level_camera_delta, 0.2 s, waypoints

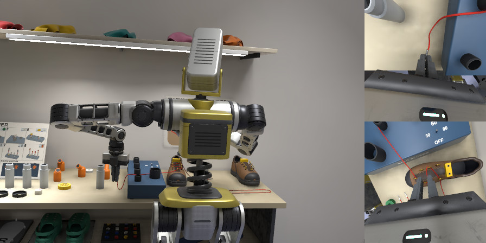R 10 391 1736, -38 93 4, -4 -5 100, 13. L -277 474 1501, -2 100 6, 100 2 -8, 4. Base. Camera 554, 1 13 99, 100 -6 0

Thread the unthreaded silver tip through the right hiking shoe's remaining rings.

R504500498501500499500 L532490528506522501496 B500500500
